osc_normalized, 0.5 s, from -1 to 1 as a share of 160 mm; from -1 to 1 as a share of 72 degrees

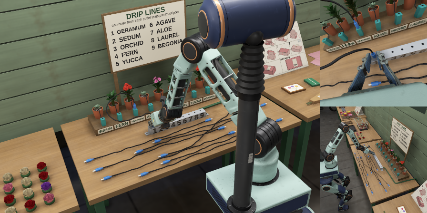R 616 172 64, 76 6 -65, 5 -100 -3, 22. Base. Camera -688 583 984, 81 -28 -52, -37 -93 -8

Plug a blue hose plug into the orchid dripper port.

[-0.128, -0.039, 0.179, 0.000, 0.000, 0.000, 0.69, 0.000, 0.000, 0.000]
